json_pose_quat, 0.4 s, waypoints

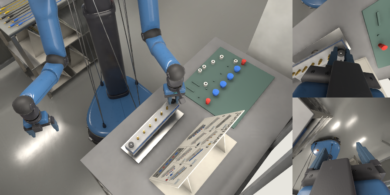R 445 -378 144, 0 0 -100, 0 -100 0, 94. L 444 234 108, 0 0 -100, 14 99 0, 25. Base. Camera 1078 -38 1207, -53 12 -84, 27 96 -4
{"right": {"position": [0.445, -0.378, 0.144], "rotation": [0.001, -1.000, 0.000, -0.001], "gripper": 0.094}, "left": {"position": [0.444, 0.234, 0.108], "rotation": [0.002, -0.072, -0.997, 0.001], "gripper": 0.025}, "base": [0.000, 0.000, 0.000]}

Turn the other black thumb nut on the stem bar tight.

{"right": {"position": [0.445, -0.377, 0.144]}, "left": {"position": [0.444, 0.234, 0.107], "rotation": [0.001, -0.219, -0.976, 0.000], "gripper": 0.021}}
